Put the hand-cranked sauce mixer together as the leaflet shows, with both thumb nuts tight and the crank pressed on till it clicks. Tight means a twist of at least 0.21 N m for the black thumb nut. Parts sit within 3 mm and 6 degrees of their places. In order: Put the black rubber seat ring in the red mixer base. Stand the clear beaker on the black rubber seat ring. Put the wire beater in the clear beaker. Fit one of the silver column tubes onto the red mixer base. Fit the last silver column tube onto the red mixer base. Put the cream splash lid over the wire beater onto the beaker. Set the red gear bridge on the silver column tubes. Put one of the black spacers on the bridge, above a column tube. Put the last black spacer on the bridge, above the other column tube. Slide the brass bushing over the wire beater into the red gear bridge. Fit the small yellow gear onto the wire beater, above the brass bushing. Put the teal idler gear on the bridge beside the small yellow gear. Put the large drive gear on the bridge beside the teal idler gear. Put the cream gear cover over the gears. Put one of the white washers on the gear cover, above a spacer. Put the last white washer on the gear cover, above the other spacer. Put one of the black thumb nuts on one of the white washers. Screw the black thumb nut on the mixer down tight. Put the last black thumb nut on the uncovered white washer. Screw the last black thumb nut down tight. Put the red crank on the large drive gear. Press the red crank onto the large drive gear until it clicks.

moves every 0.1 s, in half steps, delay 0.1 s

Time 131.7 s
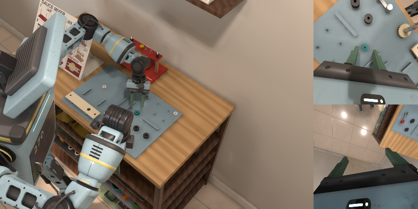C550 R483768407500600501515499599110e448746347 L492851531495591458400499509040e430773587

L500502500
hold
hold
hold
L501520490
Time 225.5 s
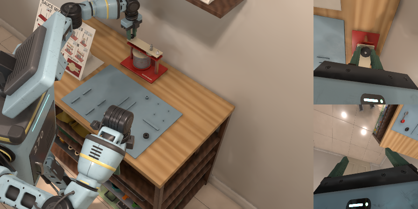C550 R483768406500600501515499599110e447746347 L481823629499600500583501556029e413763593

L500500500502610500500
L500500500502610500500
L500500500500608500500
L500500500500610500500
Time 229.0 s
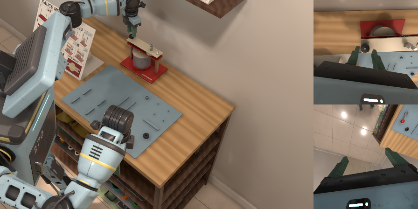C550 R483768407500600501515499599110e447746347 L481813626500600500559500419042e412760593

L515464415500486500500
L517494403500486500500
L517516399498486502500
L517528401498486500500
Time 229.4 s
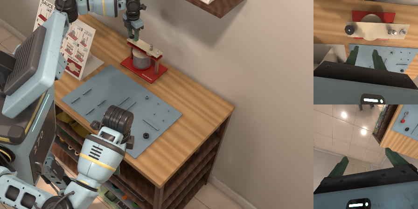C550 R483768406499600501515499599110e447746347 L484809609500600501566501425042e409754593

L519534401500488500500
L519534401500490500500
L519534401498488500500
L517534401498488500500
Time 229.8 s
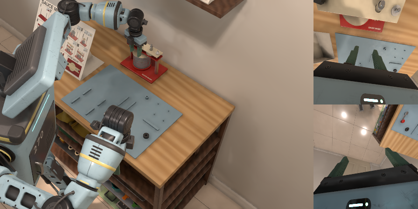C550 R483768406499600501515499599110e447746347 L488816587500600501573501431042e411758593

L517534401498488500500
L519532401500488500500
L519532401500490500500
L519534401500490500500
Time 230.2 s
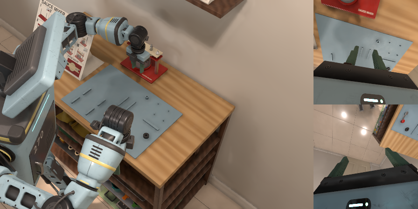C550 R483768406500600501515499599110e447746347 L492823565499600501579501438042e419774591

L517534401500488500500
L517534401500488500500
L517534401500490500500e551550457
L517534401498490500500e551534459
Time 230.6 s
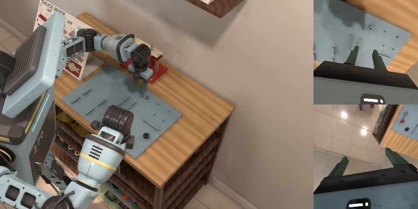C550 R483768406500600501515499599110e447746347 L496831543499600501584501446042e430790582

L517532403498488498500e550530455
L517534401500488500500e552524451
L519532401500488500500e553524444
L519534403500488500500
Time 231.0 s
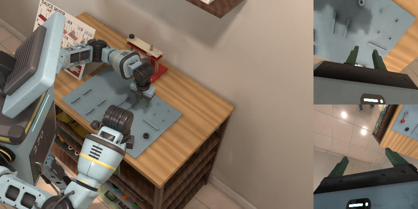C550 R483768406500600501515499599110e447746347 L500838521500600501588501453042e442797572

L515538403500488500500
L516538407500486498500
L514540423500488498500
L511538444498490500500
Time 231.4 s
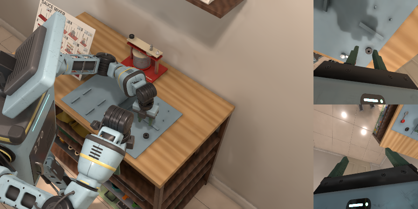C550 R483768406500600501515499599110e447746347 L503847500500600501593501462042e452805557

L506528467
L502518486500498498500
L501510496
L500504498500500500500
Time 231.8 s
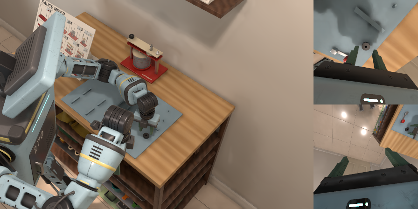C550 R483768406500600501515499599110e447746347 L504852493500600501594500466042e454808550

hold
hold
hold
L500520500
L500538500
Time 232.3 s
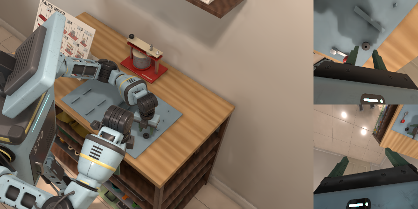C550 R483768406500600501515499599110e447746347 L504852493500600501594500466042e454809550

L500540500
L502530500
L500522500
L498514500
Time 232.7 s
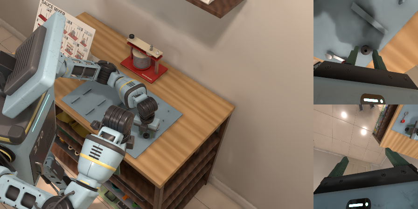C550 R483768406500600501515499599110e447746347 L505861493500600501594501466042e452811549

L500506500
L500502500
hold
L500500500498500500477
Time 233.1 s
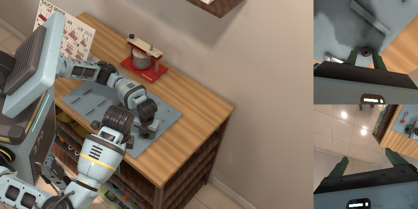C550 R483768406500600501515499599110e447746347 L504862493500600501594500466042e452812549

hold
hold
hold
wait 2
L500480500
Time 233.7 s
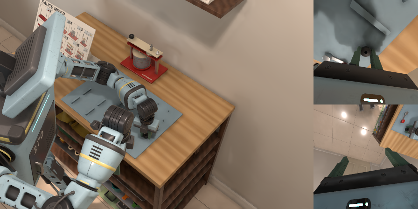C550 R483768406500600501515499599110e447746347 L504862493500600500594500466027e452812549

L501458504500498500500
L503436526500490500500
L507426552500480500500
L510430575500476500500e495454551
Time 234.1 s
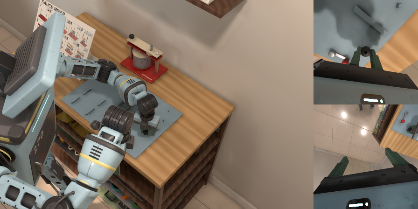C550 R483768406500600501515499599110e447746347 L505854495500600500595500469027e453809552

L512442589500474502500e488446560
L513452597500474502500
L513460599500474500500
L513464599500474500500
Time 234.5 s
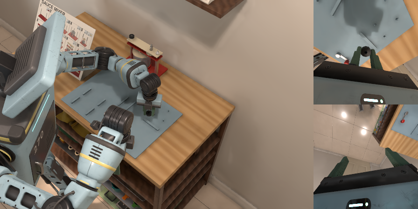C550 R483768406500600501515499599110e447746347 L507840514500600500599500488027e450799563

L513462599500476500500
L514462601502476500500
L514464601502476500500
L513464599500476500500
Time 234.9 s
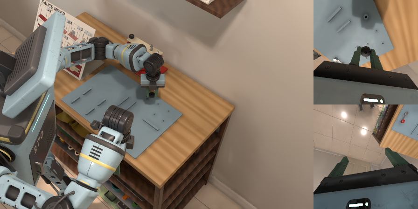C550 R483768406500600501515499599110e447746347 L510832536500600500600500507027e444792573

L514462601500476500500
L514462601502476500500
L515462599502476500500
L515464599500474500500
